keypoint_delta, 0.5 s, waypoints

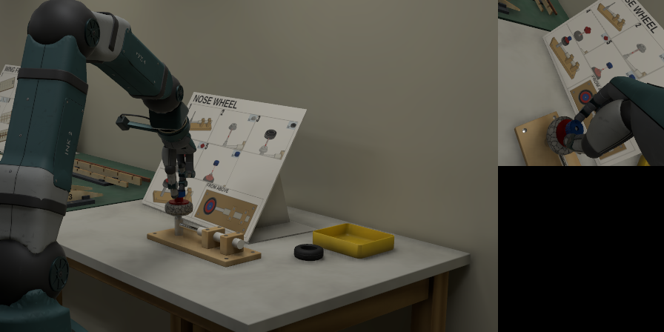R -137 358 1641, 0 100 0, 32 0 95, 12, tips 15 28 124, 15 64 125, 7 45 70. Base. Camera 1314, 0 18 98, 100 -2 0

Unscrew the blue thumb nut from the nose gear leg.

R500500500504500511496500489t497521495i504480494m500500499 B500500500
